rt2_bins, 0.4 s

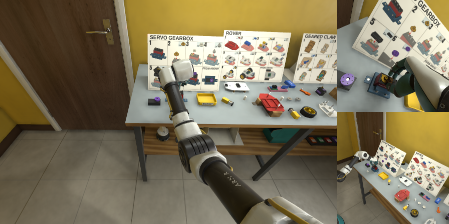R 714 -341 875, 9 -5 -99, 88 -46 11, 18, tips 15 30 124, 24 63 125, 6 64 126, -10 40 66, -22 40 59. Base. Head -22 38. Camera 130 -36 1353, 65 -29 -70, -37 -93 4

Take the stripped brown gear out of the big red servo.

0 128 128 128 128 128 128 232 128 130 128 128 124 128 129 127 128 128 128 128 128 128 128 128 128 128 128 128
